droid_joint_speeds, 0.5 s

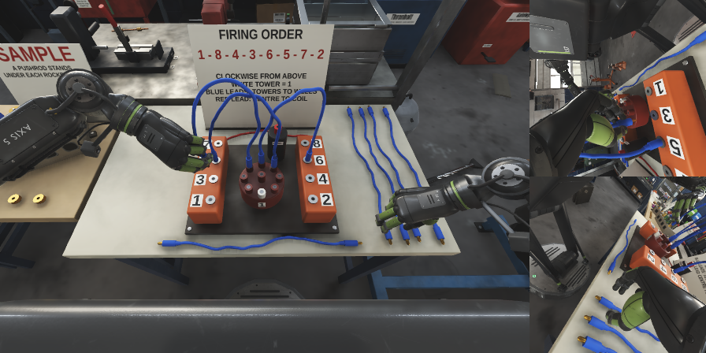R joints 60 92 -86 119 -63 54 99, 279 -321 911, 1 -1 -100, 0 100 -1, 40, tips 15 19 124, 24 74 125, 6 74 125, -10 40 66, -21 39 59. L joints 56 61 -55 113 -58 70 62, 394 135 1039, 41 -55 -73, 82 58 3, 5, tips 17 -34 124, 25 -57 125, 6 -52 126, -10 -44 56, -22 -42 50. Torso joints 473. Base. Head 0 57. Camera 92 -1 1428, 54 0 -84, 0 -100 0

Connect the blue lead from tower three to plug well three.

[0.00, 0.00, 0.00, 0.00, 0.00, 0.00, 0.00, 0.58, 0.000, 0.000, 0.000, 0.000, 0.000, 0.000, 0.000, 0.000, 0.000, 0.000, 0.000, 0.000, 0.000, 0.000, 0.000, -0.17, -0.04, -0.07, -0.08, -0.07, -0.09, -0.17, 1.00, 0.002, -0.009, -0.008, -0.001, 0.006, -0.004, -0.001, 0.006, -0.003, 0.000, 0.000, 0.000, 0.000, 0.000, 0.000, 0.000, 0.000, 0.000, 0.000, 0.00, 0.00]
